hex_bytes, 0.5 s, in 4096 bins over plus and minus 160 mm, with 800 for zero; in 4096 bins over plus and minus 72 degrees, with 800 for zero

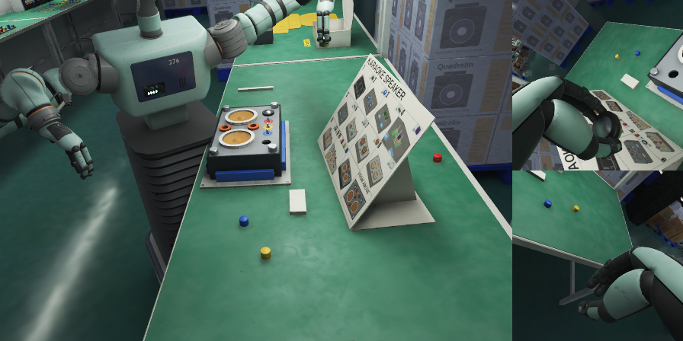R -423 429 717, 0 100 0, 79 0 -61, 17, tips 13 24 105, 18 54 106, 3 54 106. L 154 286 1066, 1 100 0, 19 0 98, 32, tips 13 -15 105, 18 -59 105, 3 -59 106. Base. Camera 612, -5 54 84, 100 9 0

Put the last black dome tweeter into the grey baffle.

800800800800800800C7D800800800800800800800800800E216068878017FA8F2CA0800800800800800800800800800800800800
